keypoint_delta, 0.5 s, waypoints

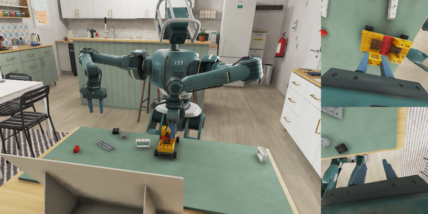R -335 438 1058, 0 100 0, -99 0 12, 46. L 60 438 811, 1 100 0, 18 0 98, 31. Base. Camera 546, 0 36 93, 100 -1 0

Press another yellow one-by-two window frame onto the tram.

R500500500 L499507499499500490503500512 B500500500
